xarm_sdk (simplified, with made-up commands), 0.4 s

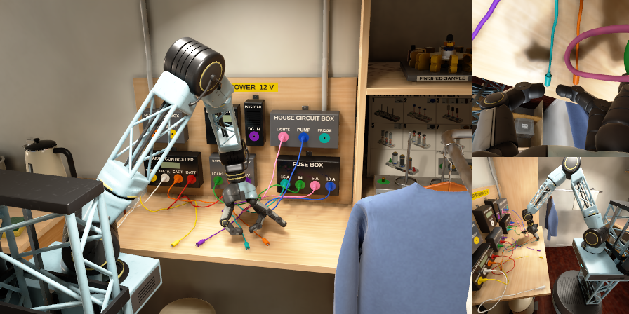R 527 -239 47, -20 -20 -96, 54 -84 6, 18, tips 0 -21 158, 30 125 157, 0 20 160, -30 125 157. Base. Camera -755 -720 836, 87 34 -35, 35 -94 -5
arm.set_servo_cartesian([527.5, -239.0, 47.4, 176.1, 16.4, 31.5])
arm.set_gripper_position(101)
arm.move_thumb(0.0, -21.5, 157.6)
arm.move_index(30.3, 124.7, 156.6)
arm.move_middle(0.0, 19.9, 159.9)
arm.move_ring(-30.3, 124.5, 156.8)
base.move(0.0, 0.0, 0.0)

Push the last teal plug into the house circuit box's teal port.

arm.set_servo_cartesian([535.8, -234.7, 11.1, 176.2, 8.4, 30.5])
arm.set_gripper_position(104)
arm.move_thumb(0.0, -21.4, 157.7)
arm.move_index(30.3, 124.8, 156.6)
arm.move_middle(0.0, 20.3, 159.9)
arm.move_ring(-30.3, 124.4, 156.4)
